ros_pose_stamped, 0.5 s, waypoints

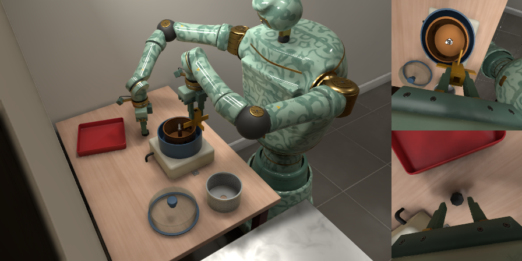R 525 -332 806, 0 0 -100, -40 -92 0, 50. L 415 -70 996, 1 -2 -100, -100 0 -1, 27. Base. Camera 877 724 1695, -38 -66 -65, -85 52 -3
right_pose: {position: {x: 0.5247, y: -0.3319, z: 0.8061}, orientation: {x: 0.979, y: -0.204, z: 0.000, w: 0.000}}
right_gripper: {position: 0.0502}
left_pose: {position: {x: 0.4148, y: -0.0700, z: 0.9959}, orientation: {x: 0.706, y: -0.708, z: 0.009, w: 0.003}}
left_gripper: {position: 0.0274}
base: {forward: 0.0000, left: 0.0000, turn_left: 0.000}

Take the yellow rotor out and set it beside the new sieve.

right_pose: {position: {x: 0.4754, y: -0.2589, z: 0.9270}, orientation: {x: 0.935, y: -0.355, z: -0.001, w: 0.000}}
right_gripper: {position: 0.0282}
left_pose: {position: {x: 0.3298, y: 0.0401, z: 0.9025}, orientation: {x: 0.706, y: -0.708, z: 0.003, w: 0.004}}
left_gripper: {position: 0.0004}
